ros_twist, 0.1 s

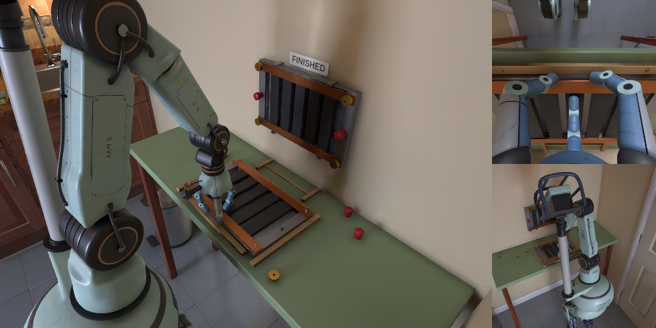R 269 53 38, 2 0 -100, 49 87 1, 48, tips 0 -36 146, 32 16 146, -21 12 147. Base. Camera -67 -503 677, 50 63 -59, 78 -63 -2

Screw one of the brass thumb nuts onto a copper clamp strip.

twist: {linear: {x: -0.001, y: -0.005, z: 0.070}, angular: {x: 0.00, y: 0.00, z: 0.00}}
gripper: {position: 0.048}
thumb: {thumb_x: 0.000, thumb_y: 0.000, thumb_z: 0.000}
index: {index_x: 0.000, index_y: 0.000, index_z: 0.000}
middle: {middle_x: 0.000, middle_y: 0.000, middle_z: 0.000}
cmd_vel: {linear: {x: 0.000, y: 0.000}, angular: {z: 0.00}}
